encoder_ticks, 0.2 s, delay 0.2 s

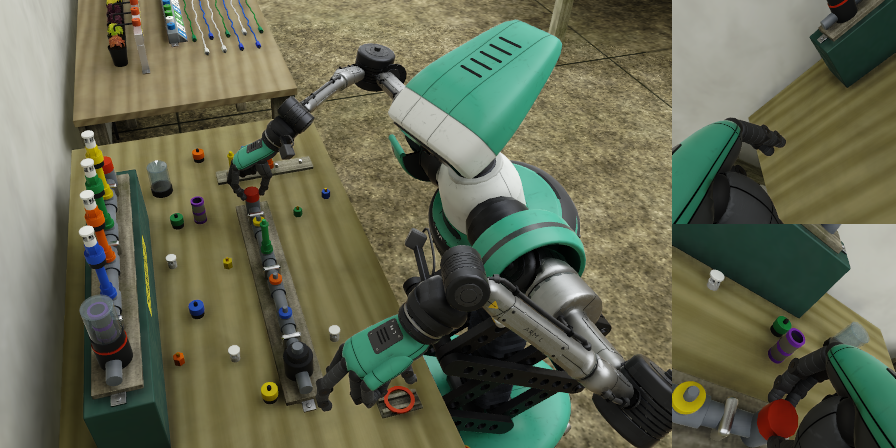R joints 139 87 -111 134 64 -75 63, 499 -299 73, 4 1 -100, 98 -22 4, 25, tips 9 25 123, 25 63 125, 6 66 126, -9 40 58, -21 41 53. L joints 51 97 10 111 98 -93 22, 444 399 273, 0 0 -100, -100 0 0, 96, tips 15 12 123, 24 -105 124, 6 -106 125, -10 -40 66, -21 -39 59. Torso joints 115. Base. Camera 612 865 1001, -19 -72 -67, -96 27 -1
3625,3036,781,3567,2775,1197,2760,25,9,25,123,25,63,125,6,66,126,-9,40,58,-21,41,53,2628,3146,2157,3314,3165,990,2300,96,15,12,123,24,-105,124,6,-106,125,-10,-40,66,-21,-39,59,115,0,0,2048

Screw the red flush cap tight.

3658,2852,728,3532,2771,941,3242,7,25,52,114,22,51,121,5,49,118,-10,42,56,-21,41,51,2645,3150,2141,3315,3168,992,2300,96,15,12,123,23,-106,124,6,-106,125,-10,-40,66,-21,-39,59,115,0,0,2048
